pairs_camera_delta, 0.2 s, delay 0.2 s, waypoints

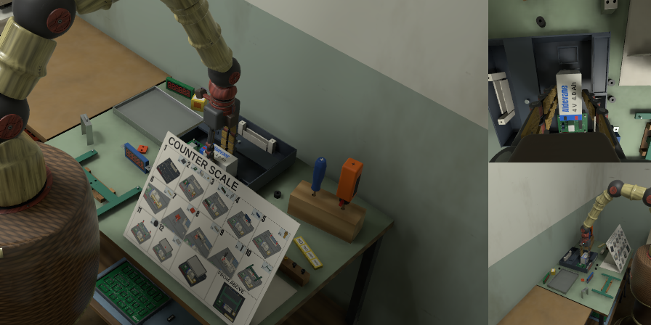R -68 -20 1967, -7 75 66, -67 46 -59, 55. Base. Camera 1367, 8 -75 -66

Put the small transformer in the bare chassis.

position x=+1 y=-18 z=-12 rotation rx=+0.0 ry=+0.0 rz=-0.1 | base forward=+0 left=+0 turn_left=+0.0
